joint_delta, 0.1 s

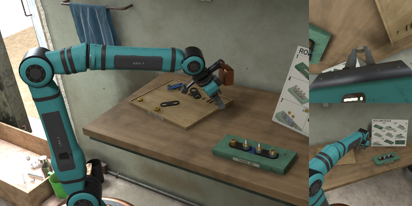R joints 35 -8 110 6 54 -13, 563 -324 960, 38 -16 -91, 40 92 1, 24. Camera -495 -1451 1809, 49 74 -46, 78 -61 -14

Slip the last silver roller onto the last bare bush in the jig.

R571506489516509448476
